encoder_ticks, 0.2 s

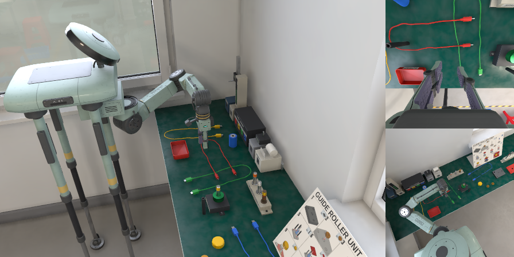R joints -36 103 71 119 -111 -99 -88, 576 -177 172, 0 -1 -100, 0 -100 1, 34. Torso joints 612. Base. Camera 322 -1508 1175, 12 82 -56, 98 -19 -6
1642,3225,2853,3403,781,919,1051,34,612,0,0,2048

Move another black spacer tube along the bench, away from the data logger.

1547,3220,2846,3418,777,912,1130,34,612,0,0,2048
